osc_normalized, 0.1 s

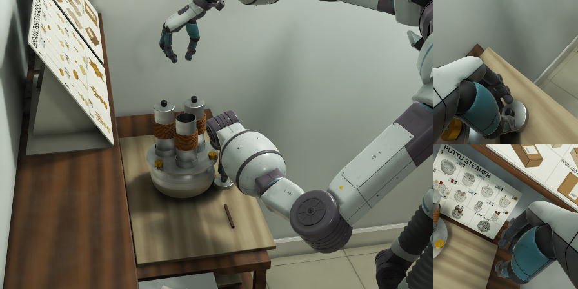R 782 -270 344, -1 0 -100, 97 24 -1, 24, tips 21 36 153, 34 80 155, 9 80 154. L 616 -57 57, 10 1 -99, -5 100 0, 23, tips 21 -36 153, 33 -80 155, 9 -80 154. Base. Camera 451 1608 1174, 10 -85 -52, -99 -12 1

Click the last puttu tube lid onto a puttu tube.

[0.000, 0.000, 0.000, 0.000, 0.000, 0.000, 0.59, 0.000, 0.000, 0.000, 0.000, 0.000, 0.000, 0.000, 0.000, 0.000, -0.006, 0.000, -0.019, 0.000, 0.000, 0.000, 0.61, 0.000, 0.000, 0.000, 0.000, 0.000, 0.000, 0.000, 0.000, 0.000, 0.000, 0.000, 0.000]
